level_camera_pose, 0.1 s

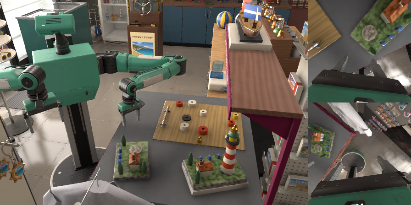R -440 613 830, 1 100 0, -82 1 -58, 110. L -138 806 1104, 0 100 -1, -82 0 -58, 72. Base. Camera 954, -1 53 85, 100 2 0
R390653457501600500418501442110 L465701526500600499418500442072 B500500500

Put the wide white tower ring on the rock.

R390653458501600500418501442110 L475703535501600499418500442075
